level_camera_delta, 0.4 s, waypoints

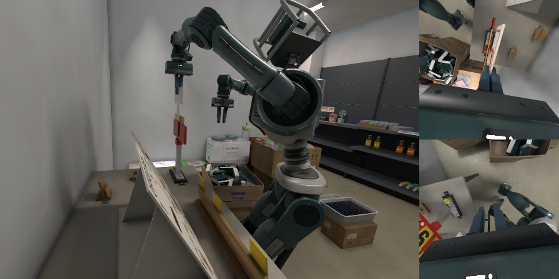R 71 109 1032, 0 100 -1, 93 0 37, 20. L -138 -23 868, 1 100 0, -93 1 -36, 2. Base. Camera 377, 1 20 98, 100 -7 0

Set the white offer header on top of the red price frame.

R499500500501501500500 L502526501500499502498 B500500500
